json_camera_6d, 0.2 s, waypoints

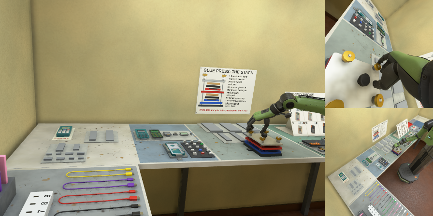R 513 123 1318, -2 85 52, -96 -16 22, 47, tips 15 25 124, 28 97 124, 4 77 128, -13 69 122. Base. Camera 478, 7 -97 -23
{"arm": {"position": [0.513, 0.123, 1.318], "rotation": [-0.268, 0.496, -0.826, -0.963, -0.158, 0.217], "gripper": 0.047, "thumb": [0.015, 0.025, 0.124], "index": [0.028, 0.097, 0.124], "middle": [0.004, 0.077, 0.128], "ring": [-0.013, 0.069, 0.122]}, "base": [0.000, 0.000, 0.000]}

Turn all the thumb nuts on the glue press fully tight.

{"arm": {"position": [0.533, 0.132, 1.314], "rotation": [-0.265, 0.498, -0.826, -0.964, -0.138, 0.226], "gripper": 0.019, "thumb": [0.015, 0.024, 0.125], "index": [0.022, 0.044, 0.116], "middle": [0.004, 0.070, 0.126], "ring": [-0.013, 0.069, 0.121]}, "base": [0.000, 0.000, -0.001]}
